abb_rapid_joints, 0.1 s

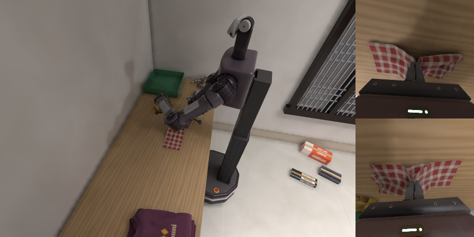R joints 26 11 -80 94 -32 -78 103, 328 98 81, 37 7 -93, -18 98 0, 2. L joints 48 28 -73 80 -83 -28 -34, 415 113 82, -13 -3 -99, 18 -98 0, 2. Torso joints 870. Base. Camera 21 1015 1145, 25 -66 -70, -93 -37 2
T_ROB_R: MoveAbsJ [25.8,11.0,-80.4,94.0,-31.8,-77.9,102.6], vmax, fine, tool0;
T_ROB_R: g_MoveTo 2.4;
T_ROB_L: MoveAbsJ [48.5,27.5,-72.8,79.8,-82.9,-28.2,-34.2], vmax, fine, tool0;
T_ROB_L: g_MoveTo 2.2;
Set_torso [870.2];
Set_base [0.0,0.0,0.0];

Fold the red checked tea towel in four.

T_ROB_R: MoveAbsJ [22.1,10.4,-73.8,98.1,-36.1,-83.1,100.5], vmax, fine, tool0;
T_ROB_R: g_MoveTo 0.0;
T_ROB_L: MoveAbsJ [55.8,29.5,-79.1,84.6,-83.6,-21.6,-28.3], vmax, fine, tool0;
T_ROB_L: g_MoveTo 0.0;
Set_base [-0.2,0.0,0.0];
